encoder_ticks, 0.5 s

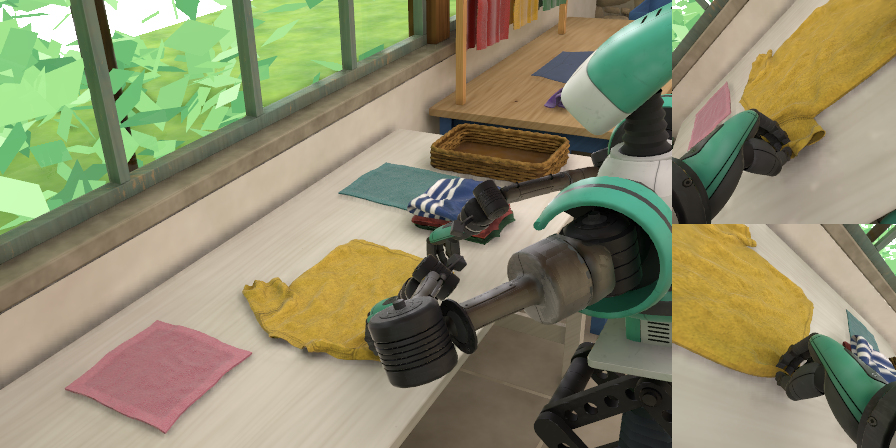R joints 46 53 -61 123 24 -80 70, 463 -158 17, -2 0 -100, 99 -11 -2, 0, tips 17 45 121, 22 60 125, 4 58 125, -12 54 122, -28 56 109. L joints 84 60 -104 131 30 -65 81, 425 138 19, -1 -1 -100, -99 11 1, 0, tips 16 -46 121, 21 -61 125, 4 -58 124, -13 -55 122, -27 -57 109. Torso joints 237. Base. Camera -167 1159 880, 51 -73 -45, -84 -54 -7
2571,2648,1358,3450,2325,1136,2841,0,17,45,121,22,60,125,4,58,125,-12,54,122,-28,56,109,3007,2733,864,3533,2393,1312,2972,0,16,-46,121,21,-61,125,4,-58,124,-13,-55,122,-27,-57,109,237,0,0,2048

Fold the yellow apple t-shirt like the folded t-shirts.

2629,2614,1396,3395,2465,1073,2771,0,19,65,112,21,44,119,4,49,122,-12,53,122,-28,54,109,3109,2702,910,3482,2627,1271,2863,0,18,-65,112,20,-45,119,4,-51,121,-13,-55,122,-27,-57,109,237,0,0,2048
